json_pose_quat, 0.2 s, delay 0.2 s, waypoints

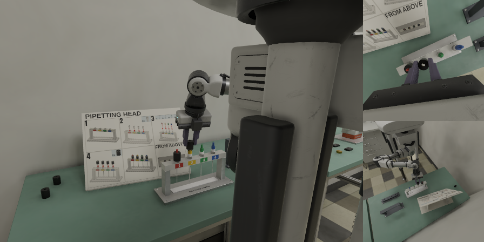R 623 -104 190, 31 -9 -95, -26 -96 1, 25. Base. Camera 11 322 449, 82 -52 -24, -54 -84 1
{"arm": {"position": [0.623, -0.104, 0.190], "rotation": [0.025, 0.978, -0.130, 0.160], "gripper": 0.025}, "base": [0.000, 0.000, 0.000]}

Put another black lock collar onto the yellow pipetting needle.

{"arm": {"position": [0.623, -0.104, 0.180], "gripper": 0.017}, "base": [-0.001, 0.000, 0.000]}
